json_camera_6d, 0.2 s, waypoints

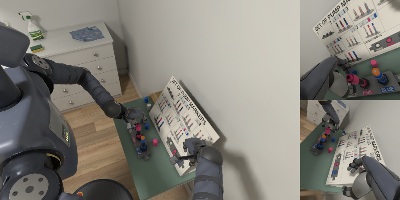R 160 231 772, 3 68 73, -8 -73 68, 45, tips 15 16 124, 23 77 125, 6 77 125, -10 40 66, -22 40 60. L -62 132 979, 3 68 73, -79 46 -40, 35, tips 15 -22 124, 24 -72 125, 6 -72 126, -10 -40 66, -21 -39 60. Camera 929, -3 -68 -73
{"right": {"position": [0.160, 0.231, 0.772], "rotation": [-0.996, 0.078, -0.032, -0.079, -0.729, 0.680], "gripper": 0.045, "thumb": [0.015, 0.016, 0.124], "index": [0.023, 0.077, 0.125], "middle": [0.006, 0.077, 0.125], "ring": [-0.010, 0.040, 0.066], "little": [-0.022, 0.040, 0.060]}, "left": {"position": [-0.062, 0.132, 0.979], "rotation": [0.608, 0.570, -0.553, -0.793, 0.461, -0.397], "gripper": 0.035, "thumb": [0.015, -0.022, 0.124], "index": [0.024, -0.072, 0.125], "middle": [0.006, -0.072, 0.126], "ring": [-0.010, -0.040, 0.066], "little": [-0.021, -0.039, 0.060]}}

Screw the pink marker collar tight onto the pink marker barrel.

{"right": {"position": [0.160, 0.231, 0.773], "rotation": [-0.996, 0.079, -0.036, -0.082, -0.730, 0.678], "gripper": 0.045, "thumb": [0.015, 0.016, 0.124], "index": [0.024, 0.076, 0.125], "middle": [0.006, 0.077, 0.125], "ring": [-0.010, 0.040, 0.065], "little": [-0.021, 0.039, 0.059]}, "left": {"position": [-0.061, 0.134, 0.979], "rotation": [0.605, 0.574, -0.552, -0.796, 0.458, -0.396], "gripper": 0.029, "thumb": [0.015, -0.027, 0.124], "index": [0.024, -0.068, 0.125], "middle": [0.006, -0.066, 0.126], "ring": [-0.010, -0.041, 0.066], "little": [-0.021, -0.039, 0.060]}}
